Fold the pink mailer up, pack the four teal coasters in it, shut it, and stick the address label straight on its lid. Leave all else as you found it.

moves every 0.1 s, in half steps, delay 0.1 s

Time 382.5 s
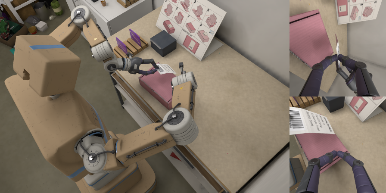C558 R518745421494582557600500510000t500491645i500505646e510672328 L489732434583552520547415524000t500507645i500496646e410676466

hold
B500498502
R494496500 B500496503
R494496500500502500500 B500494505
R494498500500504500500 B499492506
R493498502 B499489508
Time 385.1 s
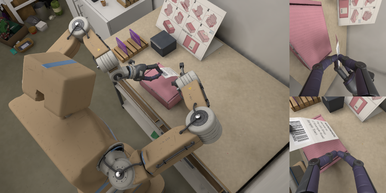C558 R519746421494582557600500510000t500491645i500505646e527671327 L493732427580552531543415530000t500507645i500496646e411675447

hold
R505498491500486500500 L497514497
R512498484500474500500 L496532499
R517500481500468500500 L497540497
R517500481500468500500 L497536497
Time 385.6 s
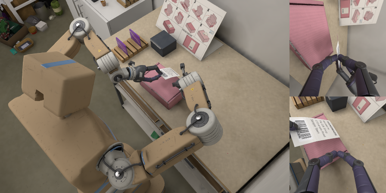C558 R520745419489582556598500519000t500491645i500505646e528672325 L493736427580552531543415530000t500507645i500496646e412678447

R515500481500466500500e492482503 L496522499
R513500482500470500500e481464512
R508496488500482497500e484474512
R503496494e493494507
R497498497500498500500e499504507
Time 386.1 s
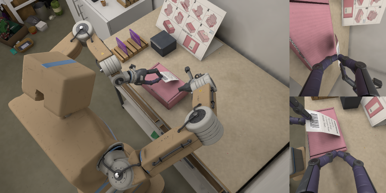C558 R524746415476582552590500543000t500491645i500505646e527667325 L493741427580551531543415530000t500507645i500496646e412682448

hold
L497498497
hold
hold
R497496500
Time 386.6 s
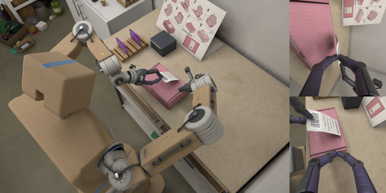C558 R524746415475582552590500544000t500491645i500505646e526667325 L493741427580552531543415530000t500507645i500496646e412682448

hold
hold
Rt500503499
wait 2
R484498526 L490506499500498500500
R473500554 L483514498500494500500
R465506566 L481520497
R462510563 L485522492
R461516556 L487524491
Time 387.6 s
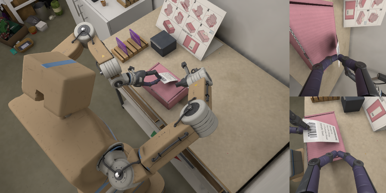C558 R520747424475582551590500544000t500492645i500505646e523669334 L491744427579552533542415532000t500507645i500496646e414684447

R459520552 L485526489
R458532543 L487526488
R461540532t500502499 L488524489
R473538516 L491514492
R489530503
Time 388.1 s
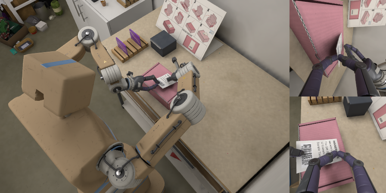C558 R510755437475582551590500544000t500492645i500505646e517676346 L489752425579552533542415532000t500507645i500496646e416689446

R497526497
R500528494t500506498i500492497
R498528493t500513494i500481490
Rt500520490i500472483 Lt500485493i500522488
Lt500495498i500508497
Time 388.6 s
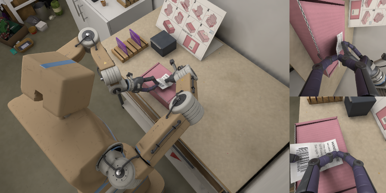C558 R508758438475581553590499544000t500493644i500504645e517679347 L488752424579551534542415531000t500507645i500496646e416690446

Lt500501500i500499500
Rt500520491i500472483 Lt500503500i500497500
Lt500505500i500495500
Lt500515500i500483500
Rt500519490 Lt500511500i500481499
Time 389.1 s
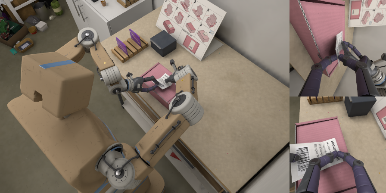C558 R508758438474581553590500544000t500494644i500504645e517680347 L488752424579552533542415532001t500510645i500493646e416690446

Lt500507500i500483499
Li500489499
Lt500501501
Li500498499
Li500501499
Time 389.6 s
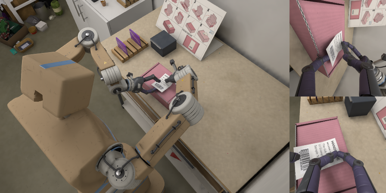C558 R508758438474581553590500544000t500494644i500504645e517680347 L488752425579551534542415532034t500522646i500471646e416690446

Li500503500
Li500504500
Li500504500
Li500504500
Li500504500
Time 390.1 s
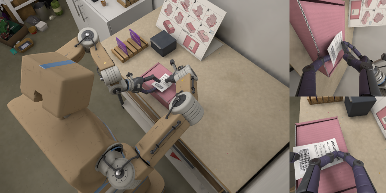C558 R508758438474581553590500544000t500494644i500504645e517680347 L488752424579551533542415532031t500522646i500475646e416690446

hold
R500524494 Li500503500
R498504490
R495486482
R481484461i500471482
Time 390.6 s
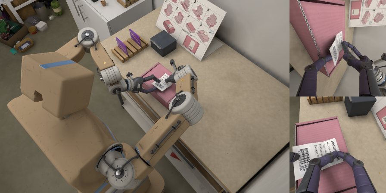C558 R508758437475581553590500544000t500494644i500504645e517679347 L488752425579552533542415532026t500522646i500479646e416690446

R470492446
R475516456
R486532480 Li500499501
R495528493
hold
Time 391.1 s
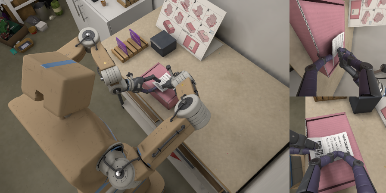C558 R504759429475581553590499544000t500494644i500504645e520675341 L488752424579551533542415531027t500522646i500478647e416690446

L491496498500502500500
L483494495500508500500
L477492493500512500500
L474492493500512500500
R498524493 L473490492500512500500e472488526
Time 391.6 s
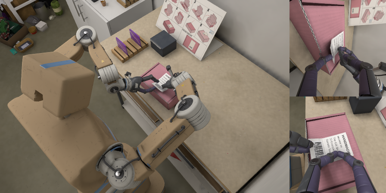C558 R504758430475581553590499544000t500495644i500504645e521676341 L485751424580551530544415529027t500522646i500479647e413689449

L471490490500510500500e474490520
L480492493500506500500e484496512
Le492500506
hold
hold
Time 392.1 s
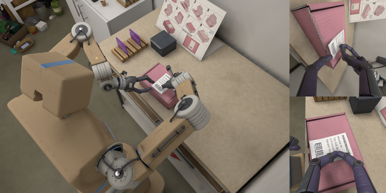C558 R504758429475581553590499544000t500495644i500504645e521676341 L480750422582551524545415526027t500522646i500479647e408687453

hold
hold
hold
L500498497
hold
